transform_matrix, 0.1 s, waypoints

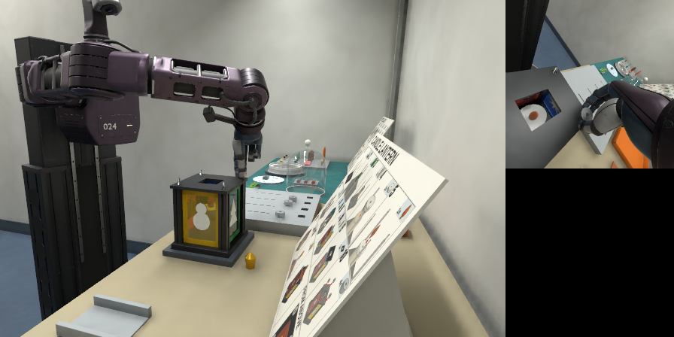R 510 25 134, 1 -1 -100, -58 82 -1, 20, tips 12 22 105, 20 55 106, 5 55 106, -9 34 55, -18 33 50. Base. Camera 900 -563 287, -51 84 -20, 85 52 2
matrix: -0.818 -0.576 0.007 0.510 -0.576 0.818 -0.008 0.025 -0.001 -0.011 -1.000 0.134; gripper: 0.020; thumb: 0.012 0.022 0.105; index: 0.020 0.055 0.106; middle: 0.005 0.055 0.106; ring: -0.009 0.034 0.055; little: -0.018 0.033 0.050
base: 0.000 0.000 0.000

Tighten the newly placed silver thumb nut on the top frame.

matrix: -0.820 -0.572 0.006 0.509 -0.572 0.820 -0.007 0.025 -0.001 -0.009 -1.000 0.134; gripper: 0.005; thumb: 0.013 0.023 0.105; index: 0.020 0.049 0.106; middle: 0.005 0.051 0.106
